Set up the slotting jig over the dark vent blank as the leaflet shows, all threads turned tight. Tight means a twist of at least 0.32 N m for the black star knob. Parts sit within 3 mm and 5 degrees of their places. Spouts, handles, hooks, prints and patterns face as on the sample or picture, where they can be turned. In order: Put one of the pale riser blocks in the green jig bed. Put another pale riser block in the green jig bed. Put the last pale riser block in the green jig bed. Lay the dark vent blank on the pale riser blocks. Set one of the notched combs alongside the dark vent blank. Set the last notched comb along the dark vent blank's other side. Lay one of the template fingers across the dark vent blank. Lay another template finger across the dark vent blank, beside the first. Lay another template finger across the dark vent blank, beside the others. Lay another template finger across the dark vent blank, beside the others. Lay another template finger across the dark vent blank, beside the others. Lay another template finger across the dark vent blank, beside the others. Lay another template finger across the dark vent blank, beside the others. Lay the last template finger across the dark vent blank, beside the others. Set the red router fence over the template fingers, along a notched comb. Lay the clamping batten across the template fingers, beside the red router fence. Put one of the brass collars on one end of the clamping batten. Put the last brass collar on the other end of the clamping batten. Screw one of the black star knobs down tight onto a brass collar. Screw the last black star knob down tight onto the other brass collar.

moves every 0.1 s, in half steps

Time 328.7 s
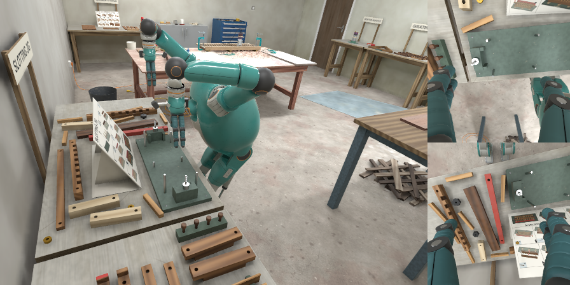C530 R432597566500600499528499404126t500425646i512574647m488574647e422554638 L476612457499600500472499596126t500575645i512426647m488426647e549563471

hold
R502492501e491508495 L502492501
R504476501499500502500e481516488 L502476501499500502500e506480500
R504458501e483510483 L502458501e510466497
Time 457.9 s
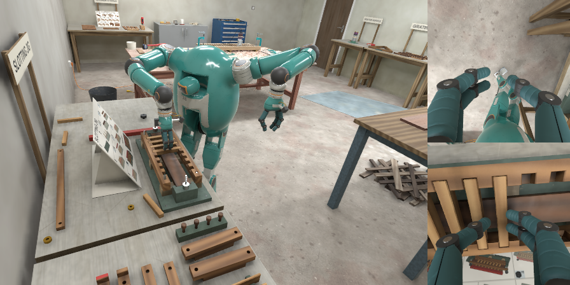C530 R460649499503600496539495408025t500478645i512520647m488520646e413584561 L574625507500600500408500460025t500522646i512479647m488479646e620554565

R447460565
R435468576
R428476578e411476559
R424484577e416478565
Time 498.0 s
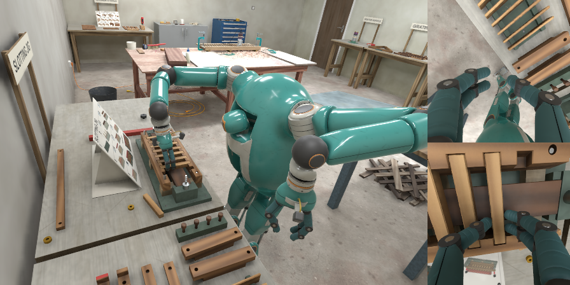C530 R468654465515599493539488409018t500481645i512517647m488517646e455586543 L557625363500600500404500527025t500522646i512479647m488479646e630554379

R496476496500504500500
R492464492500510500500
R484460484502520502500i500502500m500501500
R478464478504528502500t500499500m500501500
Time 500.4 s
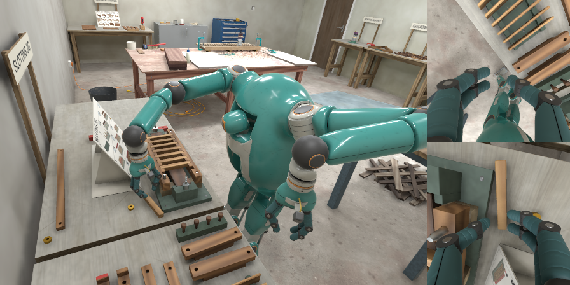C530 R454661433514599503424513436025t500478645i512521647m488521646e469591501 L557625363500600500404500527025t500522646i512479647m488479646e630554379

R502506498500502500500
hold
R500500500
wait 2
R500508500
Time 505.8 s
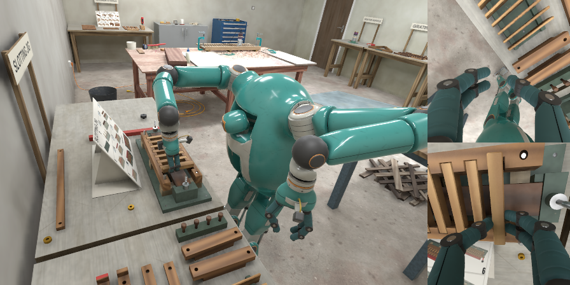C530 R472649456502599514542512410013t500484645i512515647m488515646e459580520 L557625363500600500404500527025t500522646i512479647m488479646e630554379

R500510502496502496500
R500512502
R500514502498502498500
R500518500
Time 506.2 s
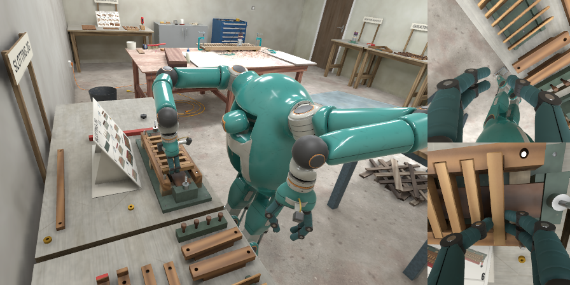C530 R473651456504599512541509409013t500484645i512515647m488515646e459582522 L557625363500600500404500527025t500522646i512479647m488479646e630554379

R500522500
R500520500
R500512500
hold
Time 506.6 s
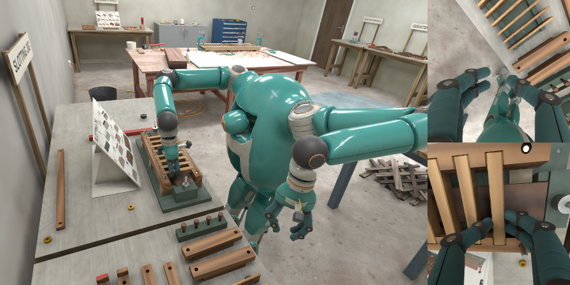C530 R472655456504599512541509409013t500484645i512515647m488515646e459585522 L557625363500600500404500527025t500522646i512479647m488479646e630554379

hold
R500500500
hold
Rt500510496i500490496m500491496
R500502500t500504499i500497499m500497499
Rt500499500i500501500m500501500
Rt500498500i500502500m500502500
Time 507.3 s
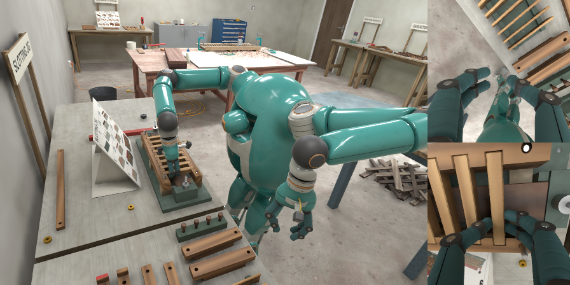C530 R472655456504599512541509409015t500483645i512516647m488516646e459585522 L557625363500600500404500527025t500522646i512479647m488479646e630554379

R502500498t500497500i500503500m500503500
R502494498t500497500i500503500m500503500
R500486502t500497500i500504500m500504500
R496470512t500491500i500510500m500509500
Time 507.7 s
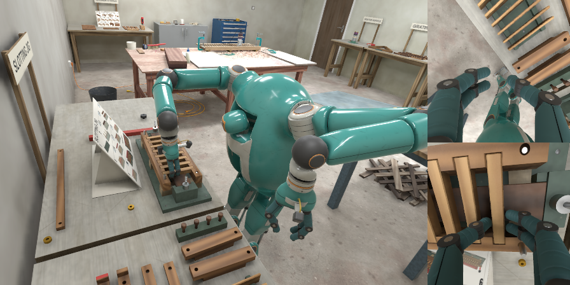C530 R473654456504599512541509409021t500480645i512518647m488519646e459584522 L557625363500600500404500527025t500522646i512479647m488479646e630554379

R490458524m500509500e492468528
R478452548498502502500t500493500
R466452570496502502500
R456458584
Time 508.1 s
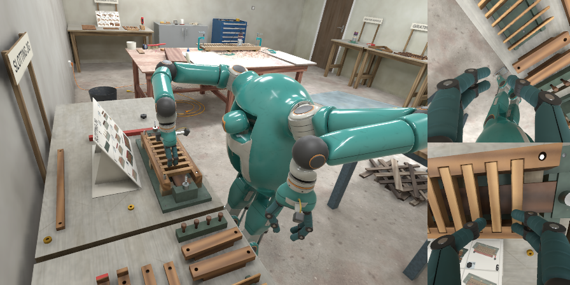C530 R469645463503599511540509409038t500472645i512527647m488527646e456577533 L557625362500600500404500527025t500522646i512479647m488479646e630554379

R450466590498500500500
R444472590496500500500
R440476590e508480600
R440482588498500500500e514482592
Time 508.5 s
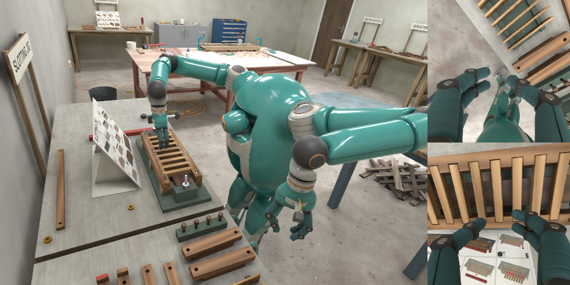C530 R456638485503600507540505408039t500471645i512528647m488528646e456573555 L557625363500600500404500527025t500522646i512479647m488479646e630554379

R438486588496500500500e518488588
R436492588e520494582
R434496588498500502500e522496574
R434498586498500502500e524496568
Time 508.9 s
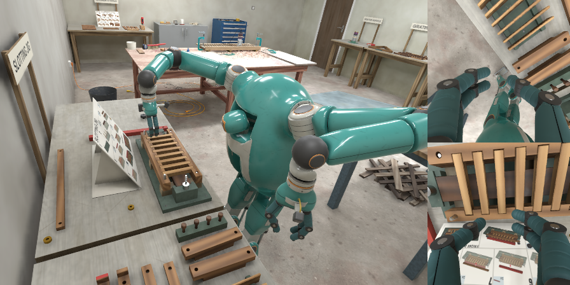C530 R443635504502600504540503408040t500471645i512528647m488528646e460571574 L557625363500600500404500527025t500522646i512479647m488479646e630554379

R434504586496500502500e526500562
R434510588e526502554
R434514588498500502500e524502546
R436520586498500500500
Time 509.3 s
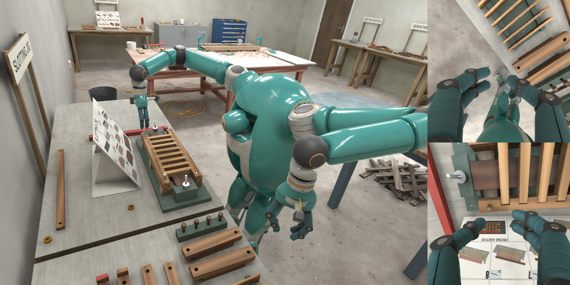C530 R428637523501600502540501408040t500471645i512528647m488528646e466572586 L557625363500600500404500527025t500522646i512479647m488479646e630554379

R436526584496500500500
R436530584496498502500
R440536584
R444542584498500502500
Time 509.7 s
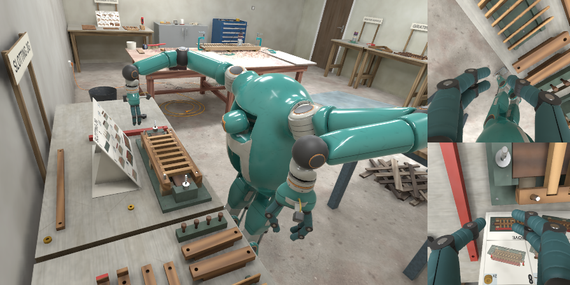C530 R415643542501600499541499409040t500471645i512528647m488528646e469575591 L557625363500600500404500527025t500522646i512479647m488479646e630554379

R446548580
R452554572498500502500
R460556562e494522496
R472548548
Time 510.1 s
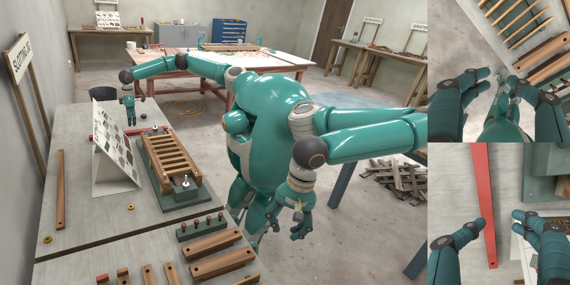C530 R404655558501600498540497409040t500471645i512528647m488528646e468580592 L557625363500600500404500527025t500522646i512479647m488479646e630554379

R482540530
R490526516
R496514506
R500506502
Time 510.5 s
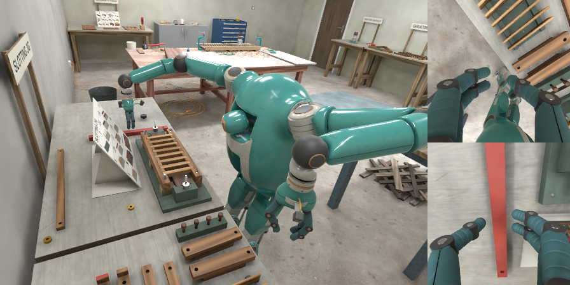C530 R401661562500600498540498409040t500471645i512528647m488528646e468583591 L557625363500600500404500527025t500522646i512479647m488479646e630554379

R500502500
hold
hold
R500508498498498500500
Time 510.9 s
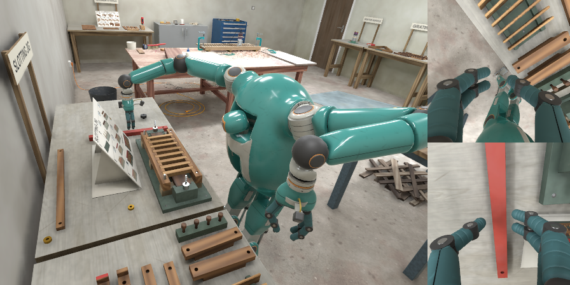C530 R401661562500600498540498409040t500471645i512528647m488528646e468583591 L557625363500600500404500527025t500522646i512479647m488479646e630554379

R500516498
R498526498
R498534498
R500536500
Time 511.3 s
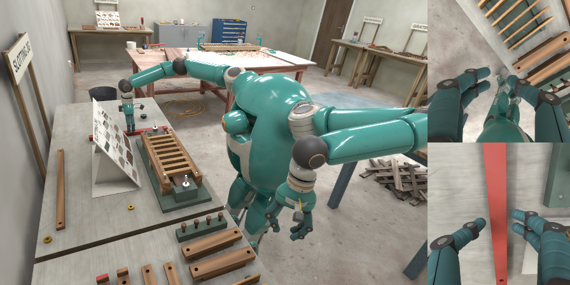C530 R401667562500600497541497409040t500471645i512528647m488528646e467586590 L557625363500600500404500527025t500522646i512479647m488479646e630554379

R500530500t500504500i500495500m500496500
R500520500
R500510500t500504500i500495500m500496500
R500504500t500504500i500495500m500496500
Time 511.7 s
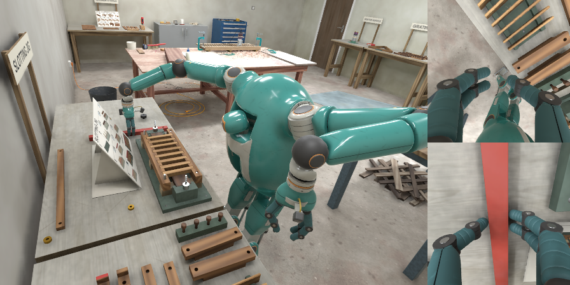C530 R401671562500600497541497409031t500475645i512523647m488524646e466589589 L557625363500600500404500527025t500522646i512479647m488479646e630554379

Rt500504500i500495500m500496500
Rt500504500i500495500m500496500
Rt500499500i500499500m500496500
Rt500499500m500496500
Rt500504499i500495499m500498500
R500498500t500515495i500489496m500492497
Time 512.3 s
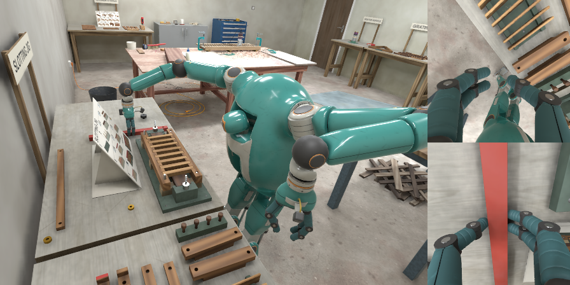C530 R401671562500600497541497409027t500476646i512520647m488520647e466589589 L557625363500600500404500527025t500522646i512479647m488479646e630554379

R500486500t500523491i500483494m500487495
R500466500t500524490i500481493m500484494
R498436502i500481493m500483494
R498412504
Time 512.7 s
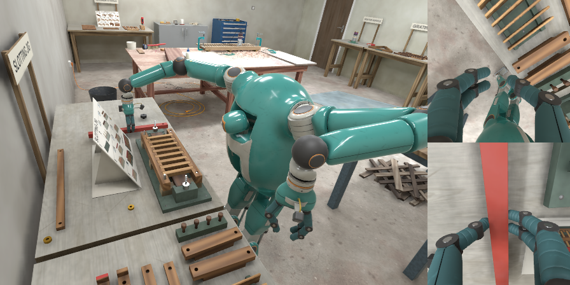C530 R401666562500600497541497409023t500479645i512519647m488520646e467586591 L557625363500600500404500527025t500522646i512479647m488479646e630554379

R498398506e510450510
R498394508
R498392508500498500500
R498394512
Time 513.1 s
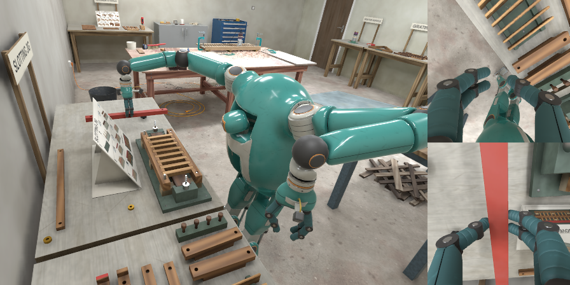C530 R401642563500600497542497409023t500479645i512519647m488520646e470576593 L557625363500600500404500527025t500522646i512479647m488479646e630554379

R498392514500496500500
R500392514500494498500
R502392512500492498500
R504396508500488500500e504462490
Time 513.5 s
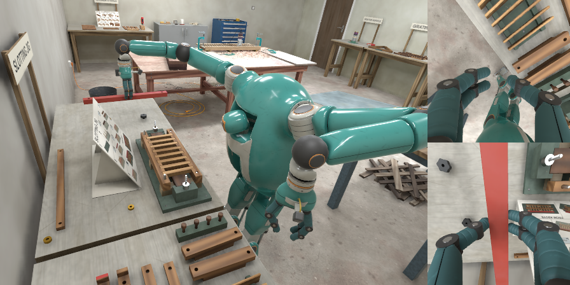C530 R401618566501600497545497411023t500479645i512519647m488519646e471569592 L557625363500600500404500527025t500522646i512479647m488479646e630554379

R512402502500480500500
R520412494500474500500
R526436482500470500500
R530458472502466500500
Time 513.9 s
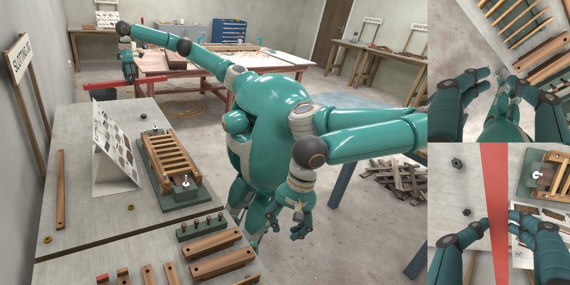C530 R405600565501600497561497421023t500479645i512519647m488519646e472562591 L557625363500600500404500527025t500522646i512479647m488479646e630554379

R534482460502464500500
R536500450500462498500
R538514444500462498500
R540522440500464500500
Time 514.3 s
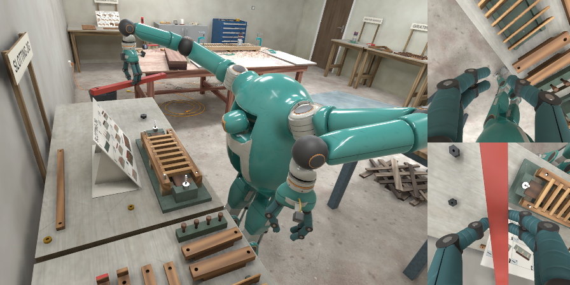C530 R412598557502600498578497438023t500479645i512519647m488519646e473562593 L557625363500600500404500527025t500522646i512479647m488479646e630554379

R542530436498464500500e502500504
R542534432498464498500
R542538428500462500500
R542542426500462500500
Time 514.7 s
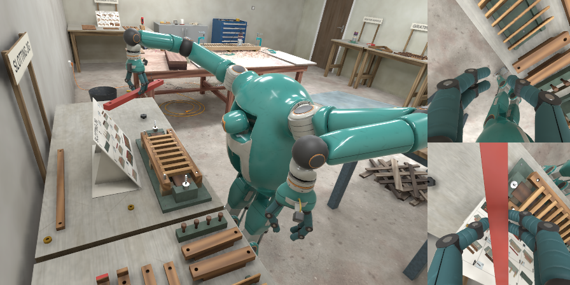C530 R422606541502600499594498465023t500479645i512519647m488519646e473563593 L557625363500600500404500527025t500522646i512479647m488479646e630554379

R544546424500464498500
R542548420498464498500
R542550418498464500500e478512470
R542550418500464500500
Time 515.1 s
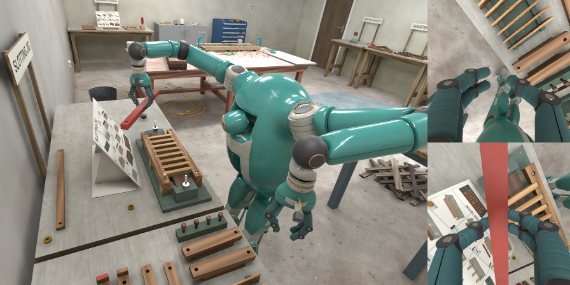C530 R430615526502600499599498488023t500479645i512519647m488519646e468566587 L557625363500600500404500527025t500522646i512479647m488479646e630554379

R542550416500464500500
R542552416500464500500
R542552416498466500500
R540550416498468500500
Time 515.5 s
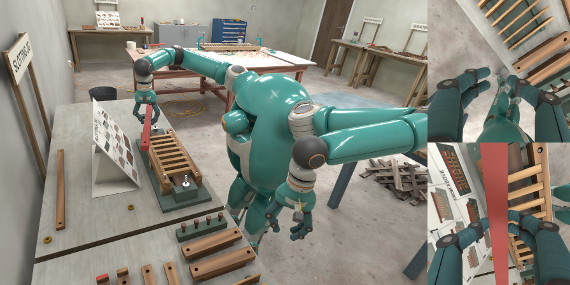C530 R440628505502600500598498518023t500479645i512519647m488519646e461571576 L557625363500600500404500527025t500522646i512479647m488479646e630554379

R538548418500470500500e474522434
R534546424500472500500e478520434
R524538440500478500500e486520446
R518528458500486500500e490518460
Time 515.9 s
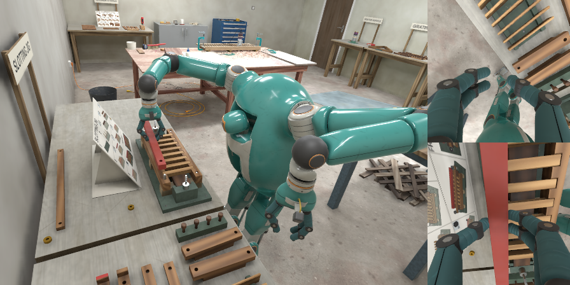C530 R447638489502600501592498538023t500479645i512519647m488519646e457576562 L557625362500600500404500527025t500522646i512479647m488479646e630554379

R510518474498492500500e496510478
R504512488498496500500
R500502496
hold
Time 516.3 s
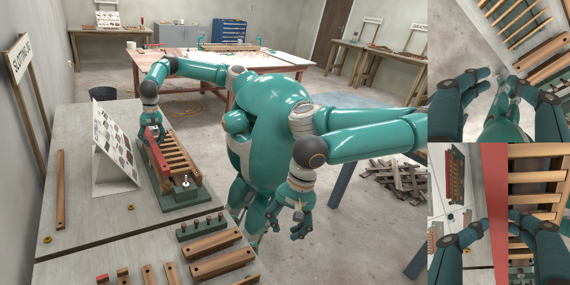C530 R448641485502600500591498542023t500479645i512519647m488519646e456578559 L557625363500600500404500527025t500522646i512479647m488479646e630554379

R500500500
hold
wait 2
R500502500
R500506500502500498500
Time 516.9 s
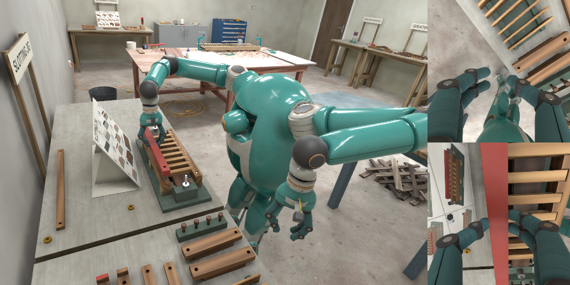C530 R448641485502600500591498542023t500479645i512519647m488519646e456578559 L557625363500600500404500527025t500522646i512479647m488479646e630554379

R502512500
R502516498
R502516498
R500514500
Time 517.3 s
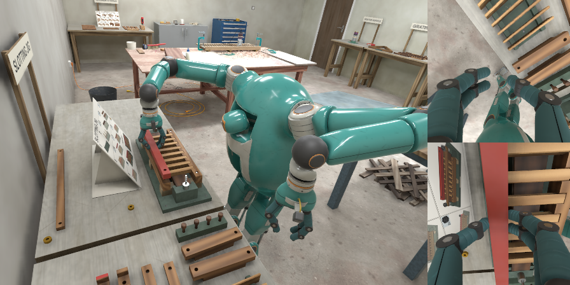C530 R449645485503600501591497542023t500479645i512519647m488519646e456580558 L557625363500600500404500527025t500522646i512479647m488479646e630554379

R500518500
R500524500
R500520500
R500512500
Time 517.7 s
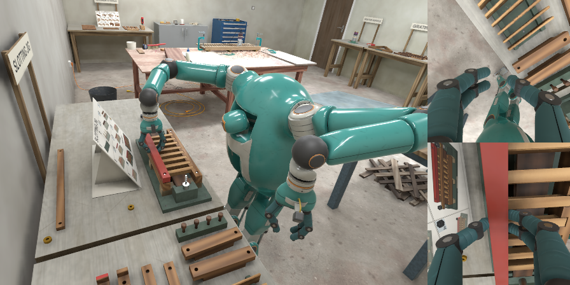C530 R449649485503600501591497542023t500479645i512519647m488519646e456582558 L557625363500600500404500527025t500522646i512479647m488479646e630554379

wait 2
R500500500
hold
Rt500517494i500485495m500487495
R500500500t500506499i500495499m500495499
R500502500t500499500i500501500m500501500
Rt500498500i500502500m500502500
R500500500t500497500i500503500m500503500
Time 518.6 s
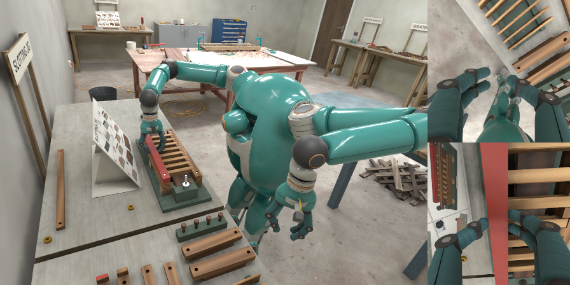C530 R449649485502600501591497542028t500477645i512521647m488521646e456583558 L557625363500600500404500527025t500522646i512479647m488479646e630554379

R500494500t500496500i500504500m500504500
R498486502t500495500i500506500m500505500
R490472514500502500500t500497500
R482458526500506500500
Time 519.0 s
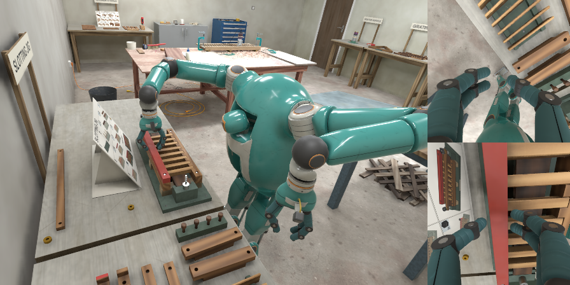C530 R448646486503600501591497541036t500472645i512526647m488526646e456581559 L557625362500600500404500527025t500522646i512479647m488479646e630554379

R468450546498510502500i500501500
R458446564498514504500m500501500
R452446574500518504500e520464562
R450448578500520504500e522466560
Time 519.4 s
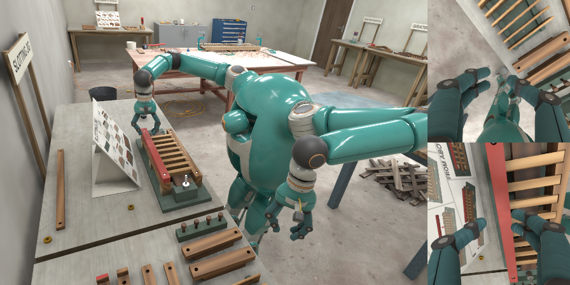C530 R438634501500600500595500530038t500472645i512527647m488527646e459574571 L557625363500600500404500527025t500522646i512479647m488479646e630554379

R452450580500520502500e526472560
R454450582500522502500e528476556
R452448584500524504500e530474552
R454452584500526504500
